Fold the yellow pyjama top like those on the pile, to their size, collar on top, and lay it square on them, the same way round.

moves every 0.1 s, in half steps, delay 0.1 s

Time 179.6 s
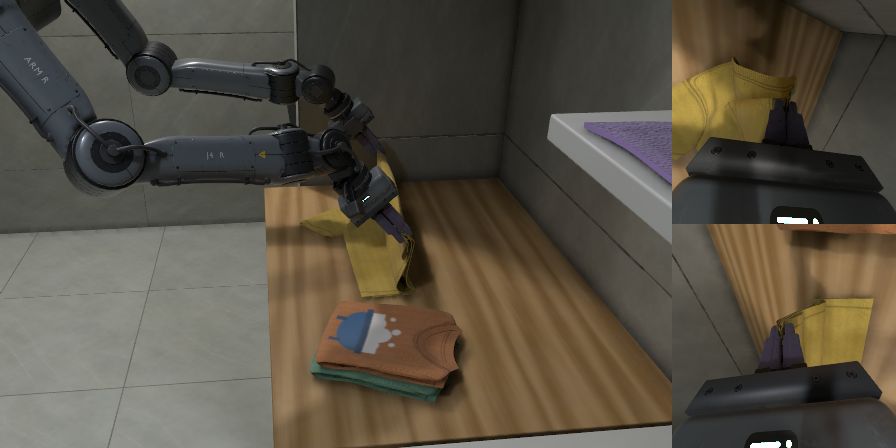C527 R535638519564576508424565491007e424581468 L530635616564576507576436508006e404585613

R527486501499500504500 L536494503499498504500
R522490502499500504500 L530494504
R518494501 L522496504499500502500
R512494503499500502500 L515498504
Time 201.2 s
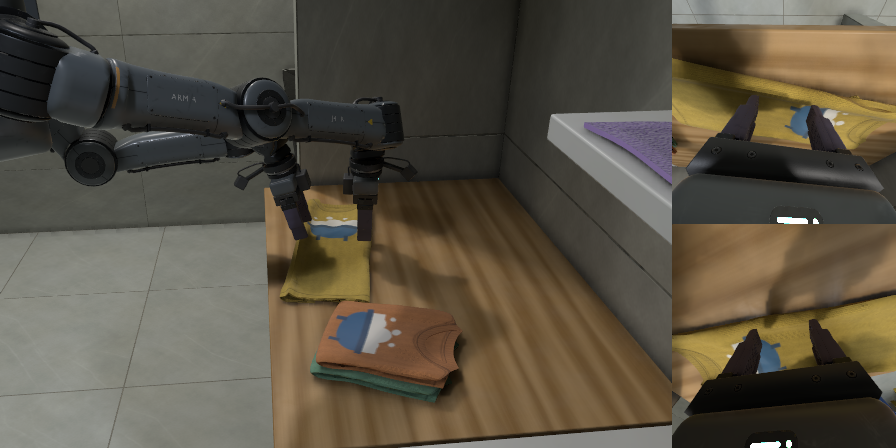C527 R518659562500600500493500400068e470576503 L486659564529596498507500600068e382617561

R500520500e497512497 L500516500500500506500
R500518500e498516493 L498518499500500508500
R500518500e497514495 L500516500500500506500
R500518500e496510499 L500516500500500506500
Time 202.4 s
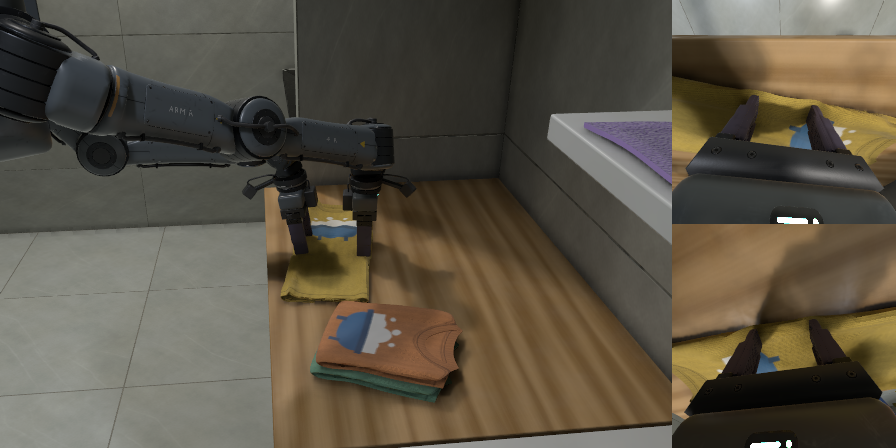C527 R518668562500600500493500400068e468583502 L486668564517599499508500600068e388612563

L498502499
R498504499500500500496 L498502499500500500495
hold
hold
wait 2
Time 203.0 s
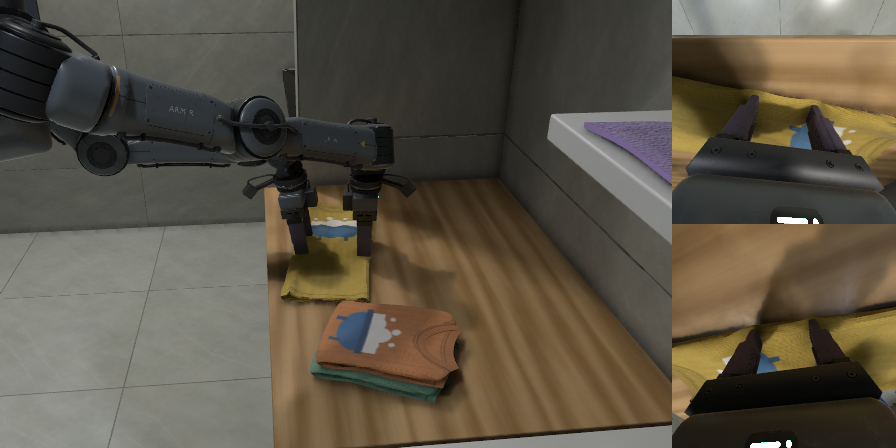C527 R518668562500600500493500400064e468582502 L486668564517599499508500600066e389612563

hold
R499504498499500502496 L500502500500500500496
hold
R498504499500500500500
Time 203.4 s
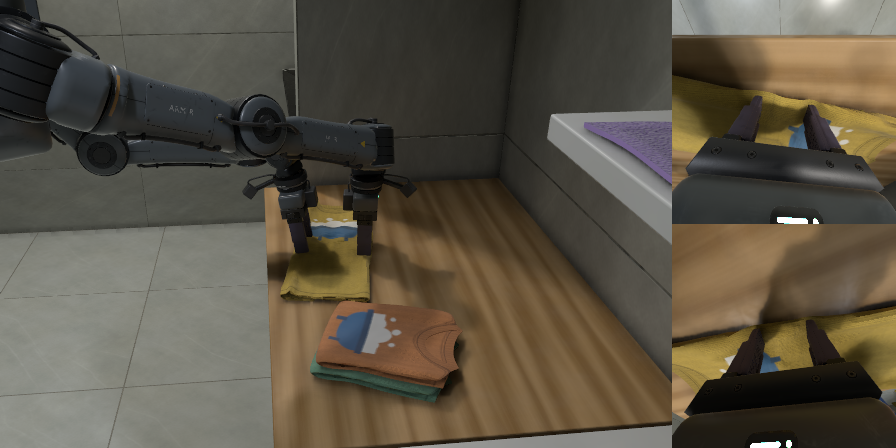C527 R518668562499600500493500400060e468582502 L486668564517599499508500600059e389612563

L498502499
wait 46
R499504498500500500495 L498502499500500500496
hold
hold
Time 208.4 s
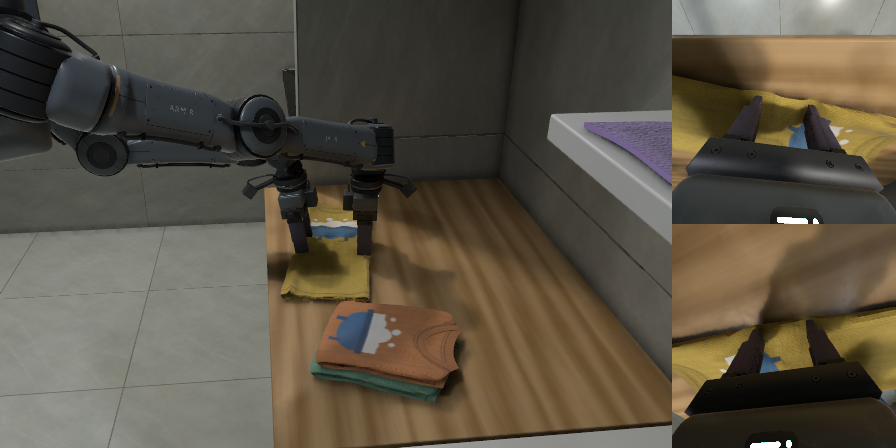C527 R518668562500600500493500400060e468582502 L486668564517599499508500600059e388612563

hold
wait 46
R498504499500500500496 L500504500500500500495
hold
hold
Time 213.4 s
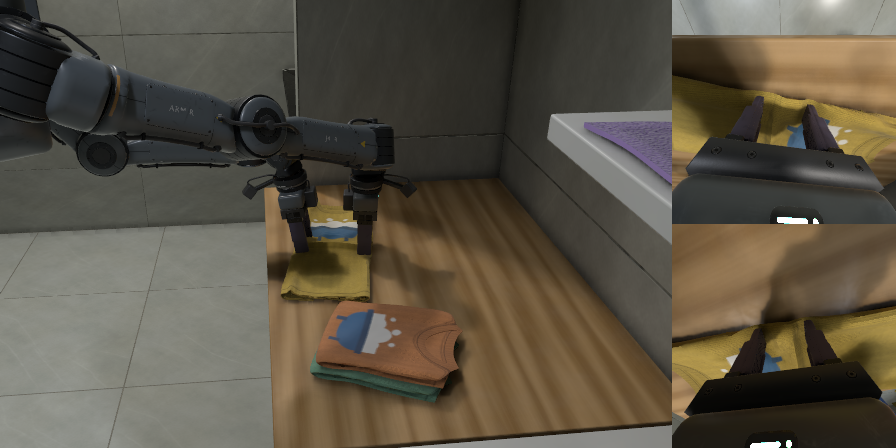C527 R518668562500600500493500400055e468582502 L486668564517599499508500600056e388612563

hold
hold
hold
R499504498500500500496 L498502499500500500496
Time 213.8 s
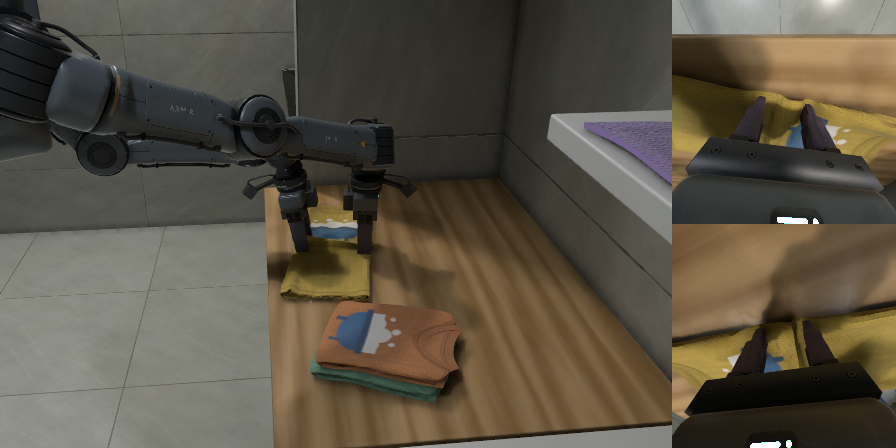C527 R518668562500600500493500400051e468582502 L486668565517599499508500600051e388612563

hold
R499504498500500500497
hold
hold
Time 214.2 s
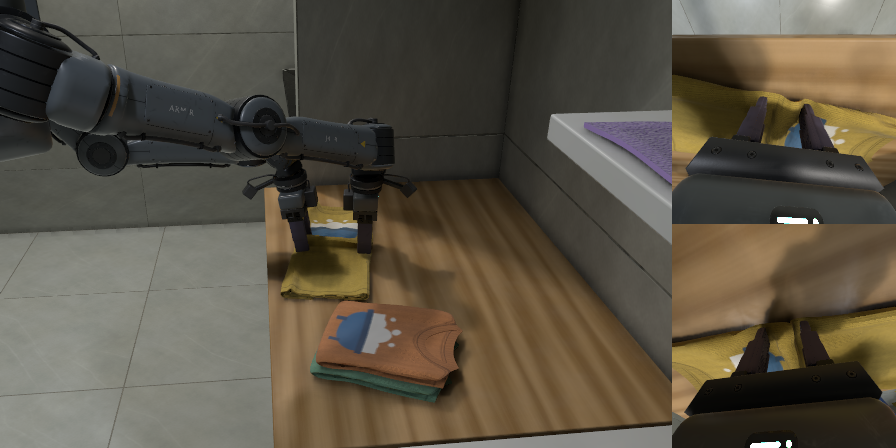C527 R518668562500600500493500400044e468582502 L486668564517599499508500600047e388612563

R498504499500500500497 L498504499500500500496
hold
L498502499500500500497
hold
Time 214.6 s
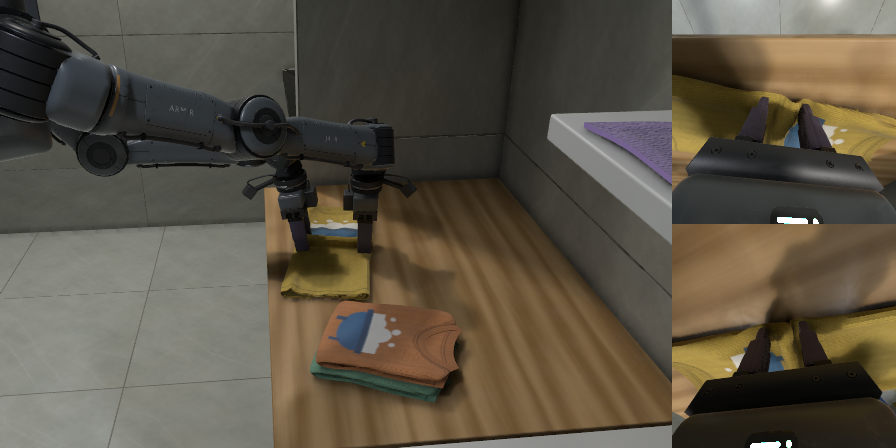C527 R518668562500600500493500400042e468582502 L486668564517598499508500600043e388613563

R499504498500500500497 L498504499499500502497
hold
R498506499500500500497
R498506499500500500490
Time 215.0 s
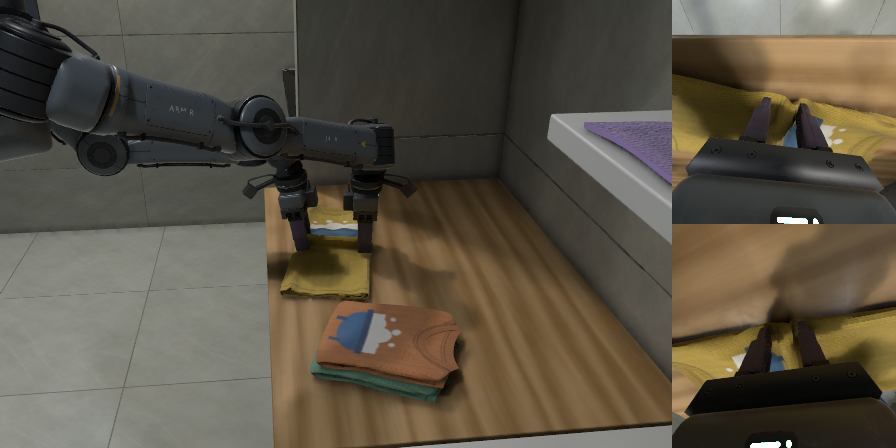C527 R518668562500600500493500400039e468582502 L486668564517599498508500600037e389612563

R499504498500500500497 L498504499500498500497
R497506497500500500505
L498504499500500500497
hold
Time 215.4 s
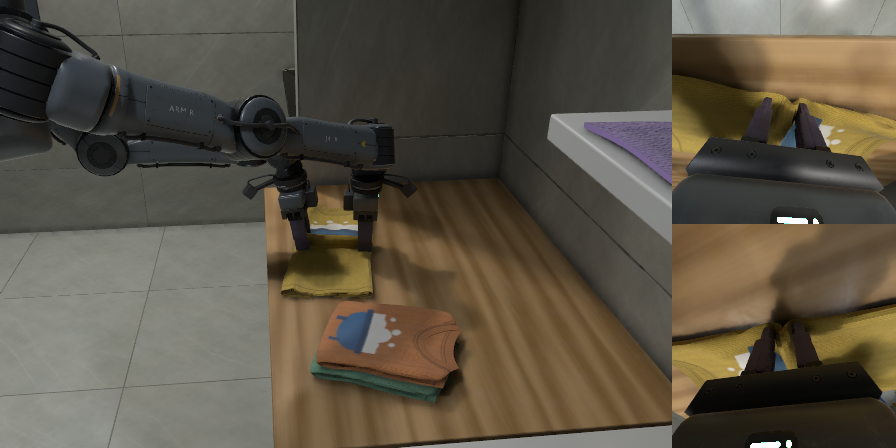C527 R518668562500600500493500400029e468582502 L486668564517599498507500600035e388612563

hold
hold
R497506497500500500496 L498504499500500500497
hold
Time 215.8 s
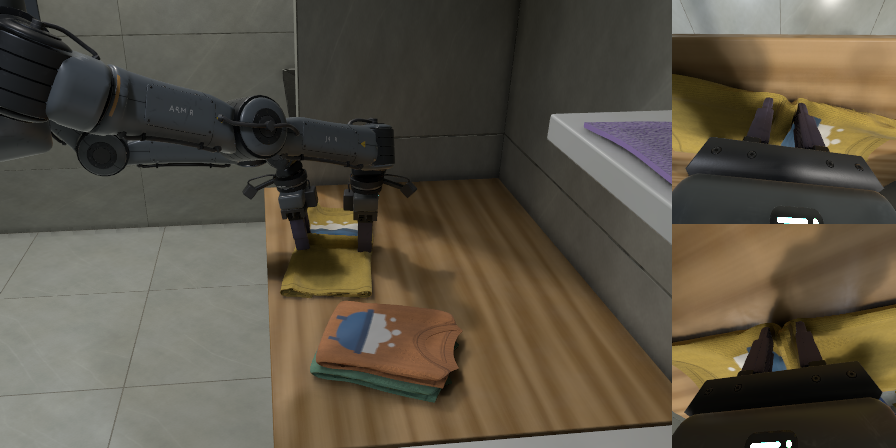C527 R518668562500600500493500400034e468582502 L486668565517599498507500600029e388612563

hold
hold
hold
hold
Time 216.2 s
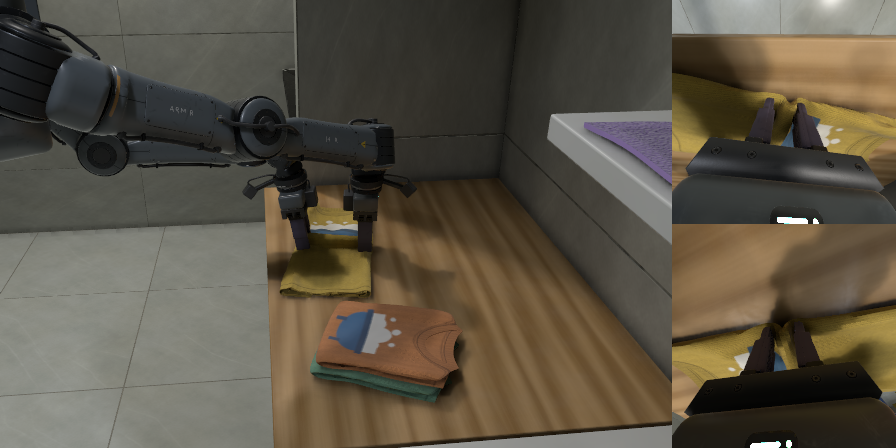C527 R518668562500600501493501400030e468583501 L486668565517599499507500600029e388612563

R499506498499502502495 L499504498500500500496
hold
R496506499500500500500 L498504499
hold
